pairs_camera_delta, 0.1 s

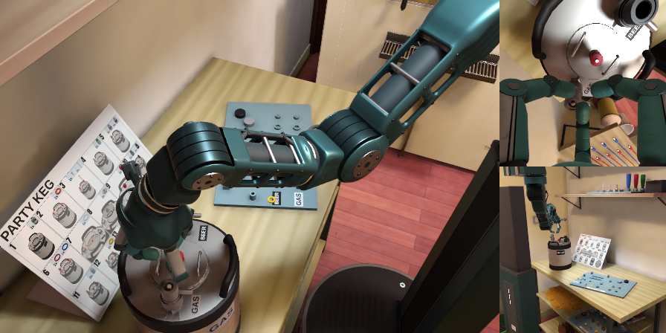R -129 142 674, 0 66 75, 100 -1 1, 22, tips 0 -19 136, 17 10 136, -17 10 136. Base. Camera 1705, 0 -68 -73

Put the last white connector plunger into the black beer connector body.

position x=-3 y=-47 z=+41 rotation rx=-0.1 ry=+5.1 rz=+4.9 grip=-1 thumb thumb_x=+0 thumb_y=+1 thumb_z=+0 index index_x=-1 index_y=+0 index_z=+0 middle middle_x=+1 middle_y=+0 middle_z=+0 | base forward=+0 left=+0 turn_left=+0.0
